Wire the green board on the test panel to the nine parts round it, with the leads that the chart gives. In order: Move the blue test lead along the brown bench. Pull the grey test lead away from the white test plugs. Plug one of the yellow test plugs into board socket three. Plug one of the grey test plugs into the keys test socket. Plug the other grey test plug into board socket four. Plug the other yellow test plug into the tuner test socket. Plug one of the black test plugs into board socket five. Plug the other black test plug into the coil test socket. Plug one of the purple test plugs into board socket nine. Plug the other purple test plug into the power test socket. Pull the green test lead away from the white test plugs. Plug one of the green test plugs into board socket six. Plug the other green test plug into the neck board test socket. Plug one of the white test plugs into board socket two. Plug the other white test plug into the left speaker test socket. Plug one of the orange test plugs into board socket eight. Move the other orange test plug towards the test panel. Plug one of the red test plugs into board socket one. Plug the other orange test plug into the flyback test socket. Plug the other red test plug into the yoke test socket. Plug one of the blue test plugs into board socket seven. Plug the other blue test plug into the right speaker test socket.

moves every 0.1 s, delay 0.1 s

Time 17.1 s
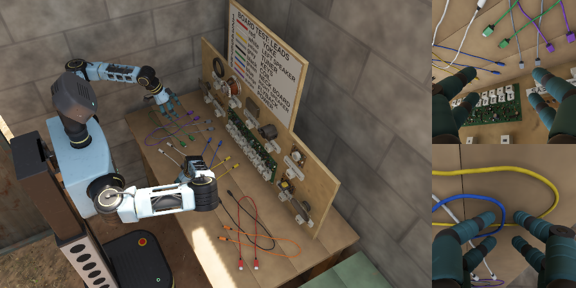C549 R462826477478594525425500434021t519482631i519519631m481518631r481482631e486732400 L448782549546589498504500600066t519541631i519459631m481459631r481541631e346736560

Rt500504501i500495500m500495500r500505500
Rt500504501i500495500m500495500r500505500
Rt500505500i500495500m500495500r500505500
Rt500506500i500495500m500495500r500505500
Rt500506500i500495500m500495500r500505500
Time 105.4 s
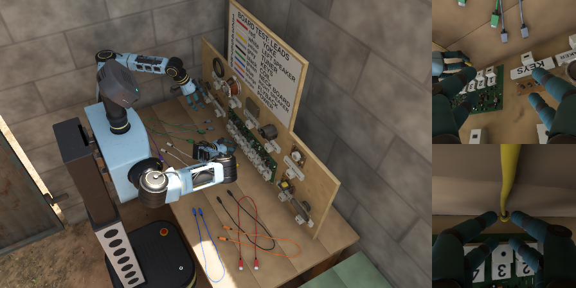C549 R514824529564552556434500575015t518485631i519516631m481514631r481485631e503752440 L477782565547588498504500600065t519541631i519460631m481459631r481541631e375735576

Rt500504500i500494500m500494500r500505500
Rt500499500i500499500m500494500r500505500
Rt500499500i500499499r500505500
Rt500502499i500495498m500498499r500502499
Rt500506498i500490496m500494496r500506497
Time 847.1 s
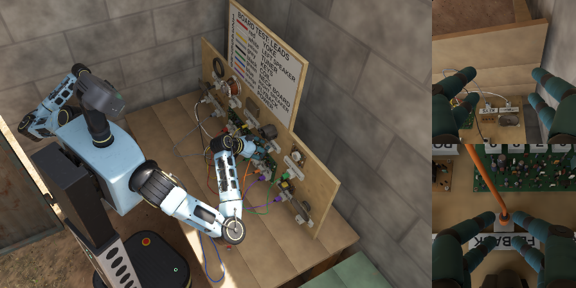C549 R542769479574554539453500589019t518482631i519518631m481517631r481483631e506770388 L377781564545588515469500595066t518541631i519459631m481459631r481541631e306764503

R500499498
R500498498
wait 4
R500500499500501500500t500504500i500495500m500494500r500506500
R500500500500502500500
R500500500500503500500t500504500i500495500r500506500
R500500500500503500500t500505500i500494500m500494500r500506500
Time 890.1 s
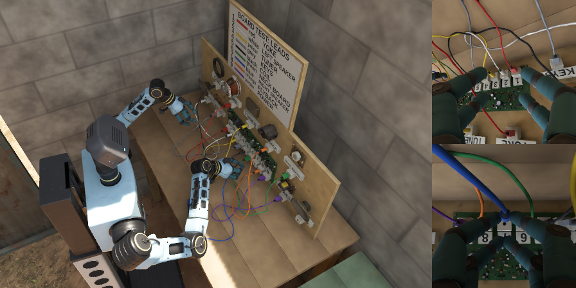C549 R523812487573556539452500588008t518490630i519514631m481505632r481494632e473803391 L467788543562578500500500600039t519528631i519472631m481472631r481528631e378795529

R517507509500501500500i501492497
R510504504i501492497
Ri501492497
Rt500502499i500495498m500491496r500509496
R500500499i500496499m500492497r500508497
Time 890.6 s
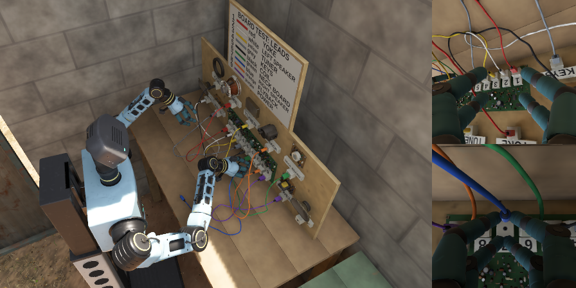C549 R529814490574556538454500589008t518490630i519514631m481505632r481494632e474800396 L467788542562578500500500600039t519528631i519472631m481472631r481528631e378795529

hold
hold
hold
R503496501500501500500t500505498i500492497m500488494r500512494
R506493503t500506498i500490496m500487493r500513493
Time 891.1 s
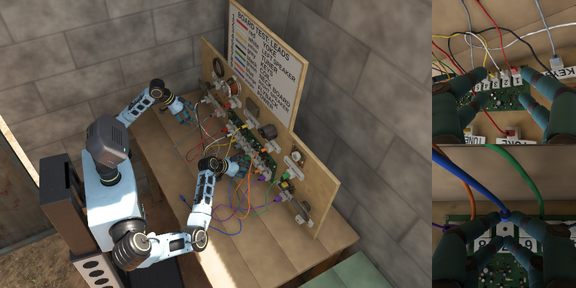C549 R529814490574556538454500589009t518489630i519514631m481505632r481493632e474800396 L467788543562578500500500600039t519528631i519472631m481472631r481528631e378795529

R509490504500502501500r500514493
R509490504
R509491504499501501500m500487494
R508493504r500513494
hold
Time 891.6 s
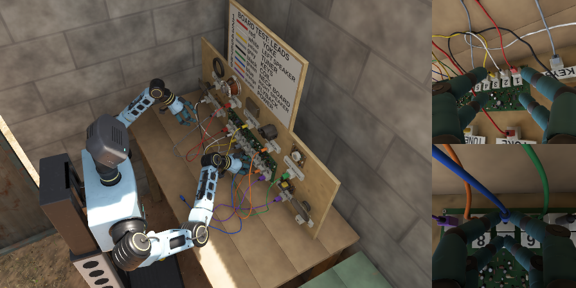C549 R533812492574557536455500589008t518490630i519514631m481505632r481494632e475797399 L467788543562578500500500600039t519528631i519472631m481472631r481528631e378795529

hold
hold
hold
R501499499
R503500500
R504500500
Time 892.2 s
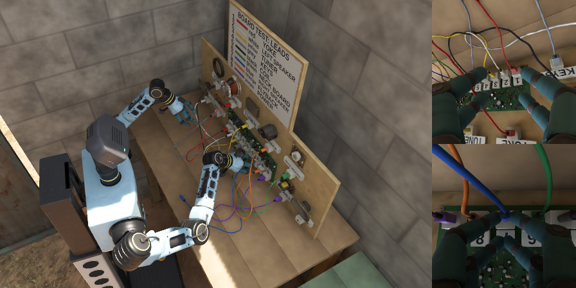C549 R534811493574557536455501590008t518490630i519514631m481505632r481494632e475795400 L467788542562578500500500600039t519528631i519472631m481472631r481528631e378795529

R504500501
hold
R502498500
hold
R501499499
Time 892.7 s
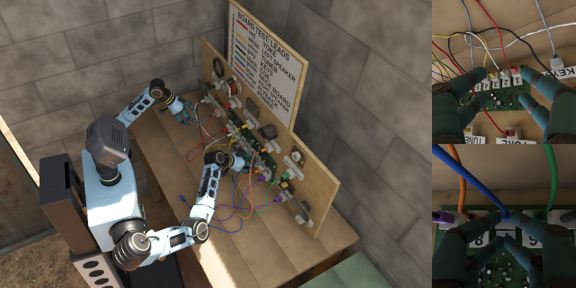C549 R535811494574557536455501590008t518490630i519514631m481505632r481494632e475794401 L467788543562578500500500600039t519528631i519472631m481472631r481528631e378795529

hold
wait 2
R500499499
hold
R501499500
hold
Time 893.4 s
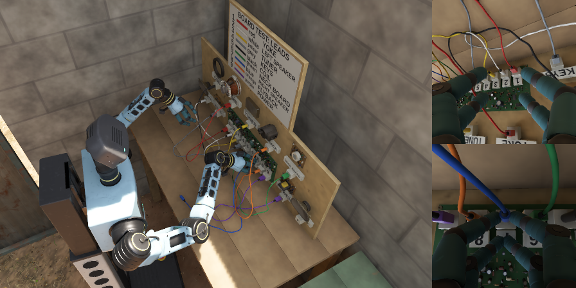C549 R536811494574557536455501590008t518490630i519514631m481505632r481494632e475794401 L467788542562578500500500600039t519528631i519472631m481472631r481528631e378795529

hold
Rt500506497i500490496m500485493r500514493
Rt500508497i500487495m500483492r500517492
Rt500509496i500485494m500481490r500519490
Rt500511495i500482492m500478487r500522488
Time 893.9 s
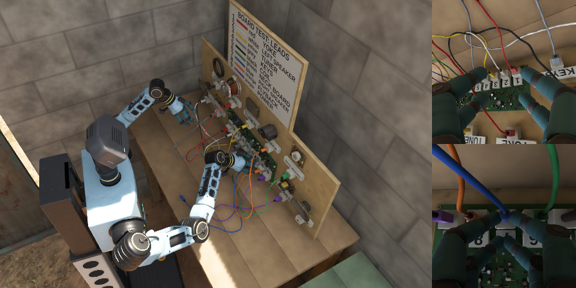C549 R536811494573557536455501589007t518490630i519513630m481505632r481494632e475793401 L467788542562578500500500600039t519528631i519472631m481472631r481528631e378795529

Rt500512494i500480490m500476485r500524486
R501500499t500513494i500479490r500525486
Rm500476485
Rt500511495i500481491m500478487r500523487
Rt500512494i500479490m500476485r500525485
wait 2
R501499499
hold
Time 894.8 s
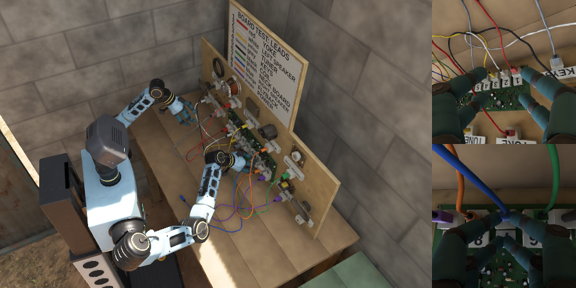C549 R536811494573557536455501589006t518491630i519513630m481504632r481494632e475793401 L467788542562578500500500600039t519528631i519472631m481472631r481528631e378795529

R502500500
R502500500
R502500500
R503500500
hold
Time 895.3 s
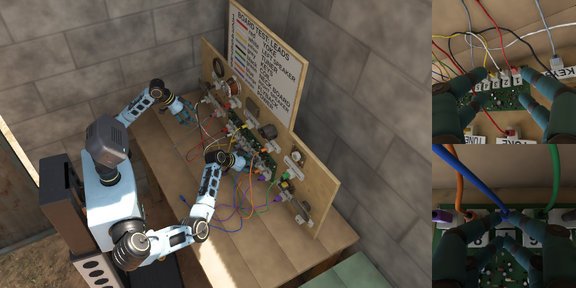C549 R536811494573557536455501589006t518491629i519513630m481504632r481494632e475793402 L467788542562578500500500600039t519528631i519472631m481472631r481528631e378795529

R503500500
R503500500
hold
R503500500
hold
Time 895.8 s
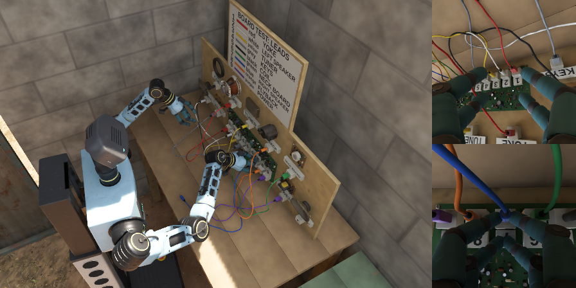C549 R537811494573558536455501589006t518491629i519513630m481504632r481494632e475793402 L467788542562578500500500600039t519528631i519472631m481472631r481528631e378795529

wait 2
R500500499t500506498i500489496m500487494r500513494
R498500497t500500501i500501500m500499500r500500499
Rt500498500i500502500m500502500r500498500
Rt500496500i500504500m500504500r500496500
R497501498501500499500t500493500i500507500m500512499r500489499
R495501498502499498500t500492500i500507500r500490499
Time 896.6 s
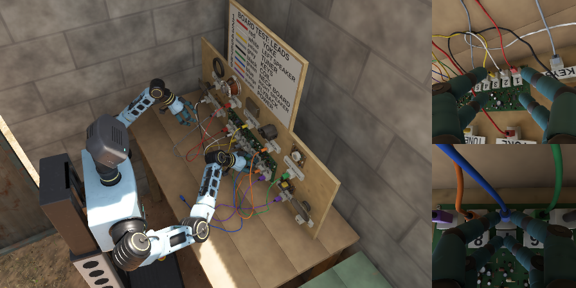C549 R537811494573557536455501589011t518488630i519516631m481507632r481491632e475793401 L468788543562578500500500600039t519528631i519472631m481472631r481528631e378795529

R494502497t500497501i500502500r500493499
R494502497502498498500i500498500
hold
hold
hold
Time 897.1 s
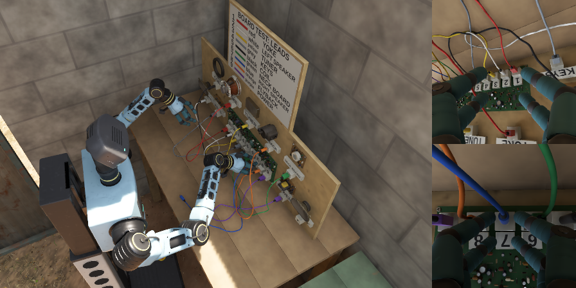C549 R535812494574555538454500589021t518483631i519519631m481517632r481482631e475796399 L467788542562578500500500600039t519528631i519472631m481472631r481528631e378795529

Rt500499500
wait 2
R500499498500499500500t500505500i500496500m500494499r500505500
R501499498500498499500
R501499498500497499500t500505500m500494500r500505500
R500499499501496500500t500505500i500496500m500495500r500505500
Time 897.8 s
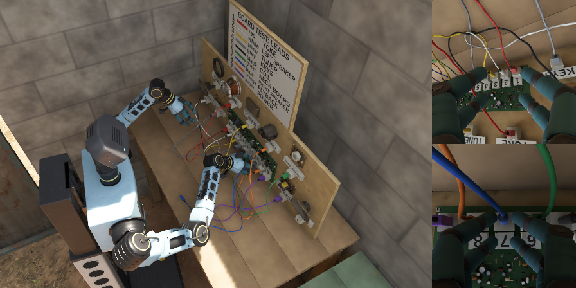C549 R535812494574555539453500588014t518486631i519516631m481514631r481485631e475796399 L467788543562578500500500600039t519528631i519472631m481472631r481528631e378795529

Rt500505500i500496500m500495500r500505500
Rt501500500i500501500m500495500r500505500
R500499499m500495500r500505500
Rt500499499m500495500r500505500
Rt500513495i500483494m500486493r500514493
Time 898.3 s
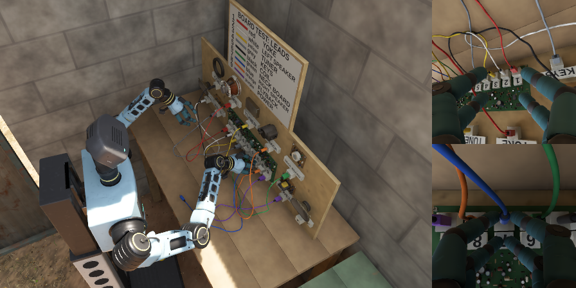C549 R535812494572554542450499587012t519487632i519515631m481507631r481492631e476796397 L467788542562578500500500600039t519528631i519472631m481472631r481528631e378795529

Rt500523489i500469483m500473481r500528481
R499499499500502500500t500529482i500460472m500464469r500537469
R499498499500503500500t500527483
R500498499500504500500m500465471r500535471
R501497499500504499500t500526484
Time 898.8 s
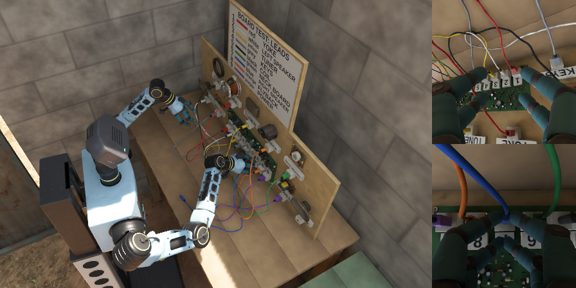C549 R535812494573555542451499587006t519491630i519513631m481504630r481495630e476796398 L467788542562578500500500600039t519528631i519472631m481472631r481528631e378795529

R503497500
R506498501500502500500
R508499502
R510500503500500500500
R511500503
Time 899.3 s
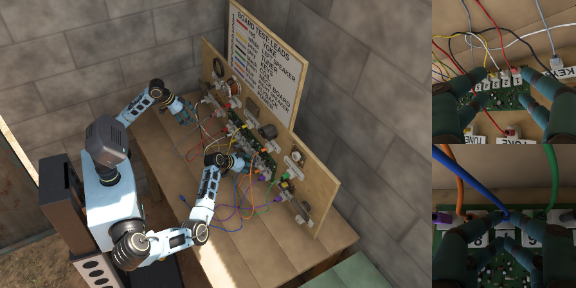C549 R536811494574555539454499589006t519491630i519513630m481504630r481495630e475795400 L467788542562578500500500600039t519528631i519472631m481472631r481528631e378795529

R511500503
R509500503
R506500503
R503501501
R500501499
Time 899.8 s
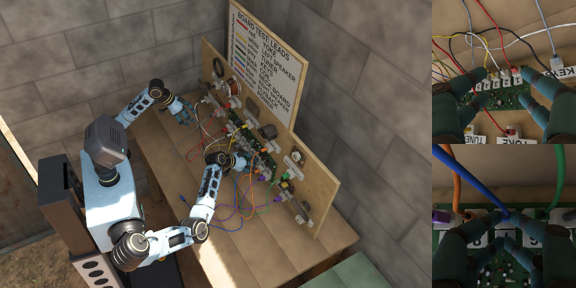C549 R537811495574555539454500589006t520491630i519513630m481504630r481495630e476793401 L467787542562578500500500600039t519528631i519472631m481472631r481528631e378795529

R498501498
R496501497
hold
hold
hold
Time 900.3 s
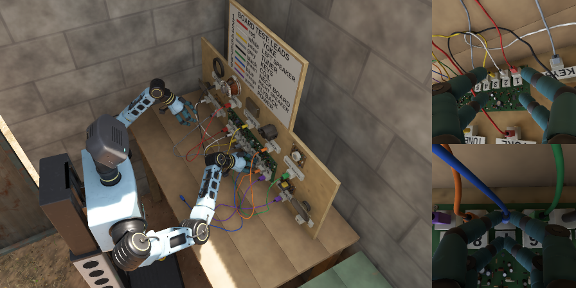C549 R537811494574555539454500589006t519491630i519513630m481504630r481495630e475795400 L468788543562578500500500600039t519528631i519472631m481472631r481528631e378795529

R497499498
hold
hold
R499499499
hold
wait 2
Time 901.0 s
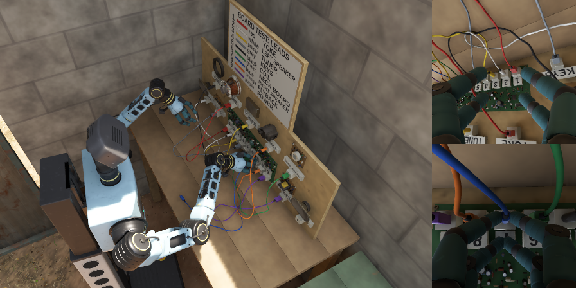C549 R537811494574554539454500589006t519491630i519513630m481504630r481495630e475795400 L467788542562578500500500600039t519528631i519472631m481472631r481528631e378796529

R499499499
hold
Rm500466471r500534471
Rm500467471r500533471
Rt500525485i500462474m500469473r500531473
R498499498t500513494i500480491m500485490r500515490
R497499498t500499500i500501500m500504501r500496501
Rt500498500i500502500m500507501r500494501
R497500498t500496500i500504500m500508501r500492501
Rt500489500i500511500m500517501r500483501
Rt500478500i500519500m500522501r500478501
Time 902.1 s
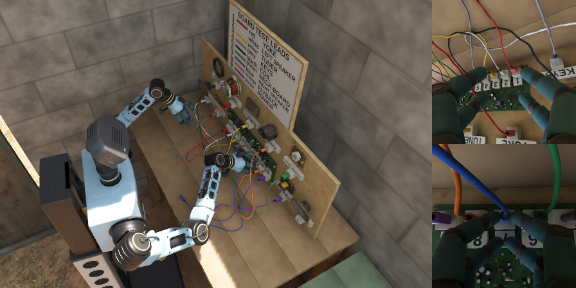C549 R536811494574554539454500589012t519488630i519516631m481510630r481490630e475795400 L467788543562578500500500600039t519528631i519472631m481472631r481528631e378795529

Rt499483501i500513500
Rt499491500i500507500m500511500
Ri500506500r500496500
Rt500496501i500507501m500501500
Ri500508501
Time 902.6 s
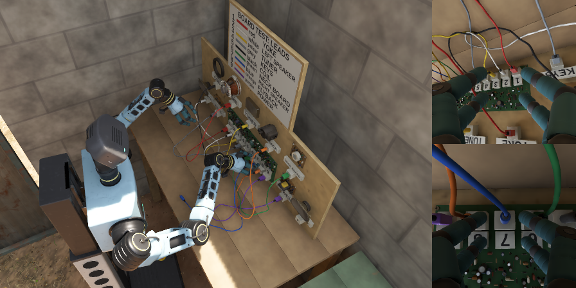C549 R536812494574555539454500589037t518472631i519525630m481531631r481469631e475795400 L467788542562578500500500600039t519528631i519472631m481472631r481528631e378795529

Rt500495501i500509501
R498498498i500510501r500501500
R495496496t500495500i500511501m500499500
R488493492t500494500i500511501
R480489488500499500500i500511501
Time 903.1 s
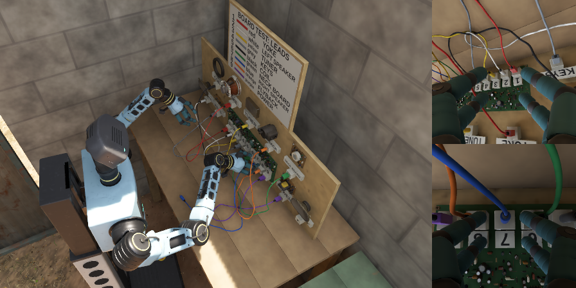C549 R535811494574555539454500589040t519471631i519527631m481531631r481469631e475795399 L467788543562578500500500600039t519528631i519472631m481472631r481528631e378795529

R470485483500497500500
R461482477499495501500t500502500i500502500
R454481472498491503500t500503500i500495500
R448482468497486505500t500503500i500494500
R445483465495481506500t500502500i500495500
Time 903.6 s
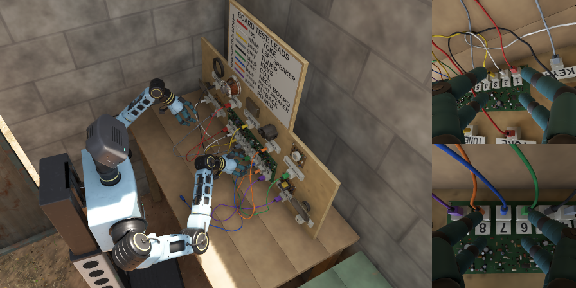C549 R524806488572556542450500586052t519468631i519536631m481530631r481470631e475801393 L467788543562578500500500600039t519528631i519472631m481472631r481528631e378795529

R444484464494478506500i500497500
R448485466493477507500
R454486470493476507500
R462487474493476506500
R469488479492476506500
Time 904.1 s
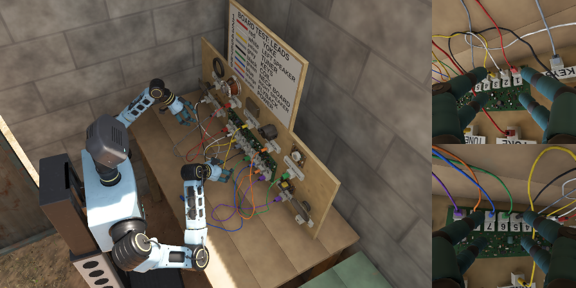C549 R503800475553564555428500569045t519470631i519531632m481530631r481470631e475806381 L467788542562578500500500600039t519528631i519472631m481472631r481528631e378795529

R475489482492476505500
R478490484491475505500
R481491485491475504500
R481491485491475504500
R481494485491475503500
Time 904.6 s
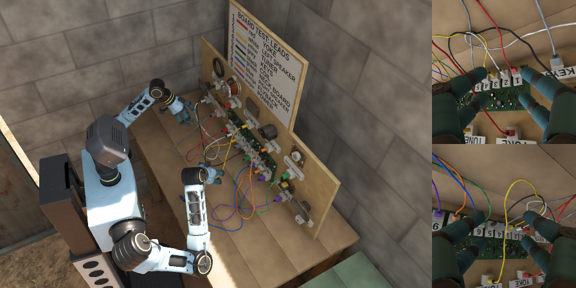C549 R492796469530573561410501543045t519470631i519531632m481530631r481470631e478805376 L467788543562578500500500600039t519528631i519472631m481472631r481528631e378795529

R481497486491475503500
R480502486491475502500
R480506486491476502500
R479509485491476501500
R479511485490476500500e510491493
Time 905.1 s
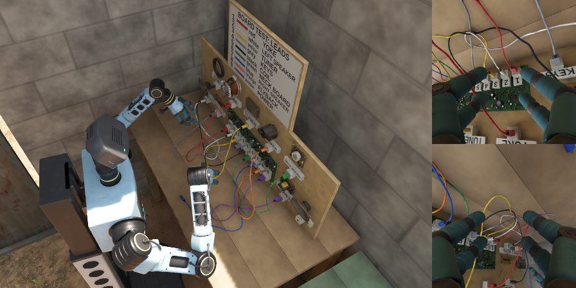C549 R485796464509580559401501515045t519470631i519531632m481530631r481470631e481802374 L467788542562578500500500600039t519528631i519472631m481472631r481528631e378795529

R479512485490475500500e514486490
R480512485490475499500e517482489
R480512485491476499500e515483491
R479512485491476498500e513484493
R479513485491476498500e513483494
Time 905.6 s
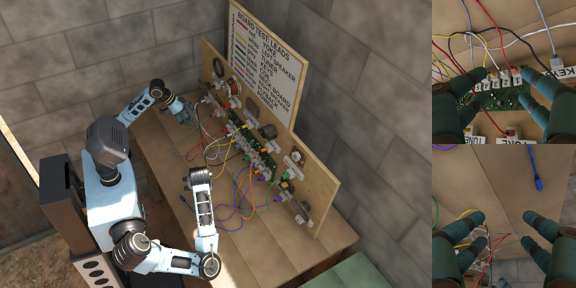C549 R476801458491588547402501479045t519470631i519531632m481530631r481470631e486797371 L467788542562578500500500600039t519528631i519472631m481472631r481528631e378796529

R478513484491475497500e513481495
R480512485491477497500e514479496
R481511485492479497500e511482498
R485509488494483497500
R489507491496487498500
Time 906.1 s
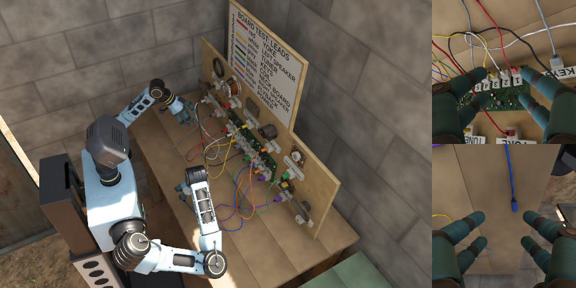C549 R468806453482593532413501450045t519470631i519531632m481530631r481470631e491790369 L467788542562578500500500600039t519528631i519472631m481472631r481528631e378795529

R493504494
R496502496499496499500
hold
hold
hold
